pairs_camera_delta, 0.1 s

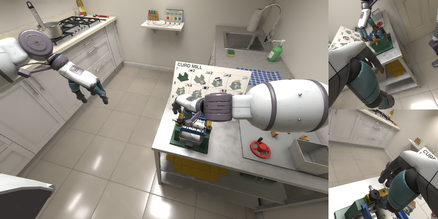R 81 29 649, -8 54 84, -44 -78 45, 34, tips 17 32 152, 34 86 155, 9 86 154. L -308 -41 590, 0 66 75, -100 -6 5, 50, tips 21 -9 153, 21 -106 155, 9 -54 92. Base. Camera 1546, 0 -66 -75

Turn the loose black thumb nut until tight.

R: position x=-19 y=+11 z=-10 rotation rx=+0.0 ry=-1.0 rz=-1.1 grip=+4 thumb thumb_x=+3 thumb_y=-4 thumb_z=+1 index index_x=+0 index_y=+0 index_z=+0 | L: position x=-1 y=+0 z=+0 grip=+1 thumb thumb_x=+0 thumb_y=+0 thumb_z=+0 index index_x=+0 index_y=+0 index_z=+0 middle middle_x=+0 middle_y=+0 middle_z=+0 | base forward=+0 left=+0 turn_left=+0.0
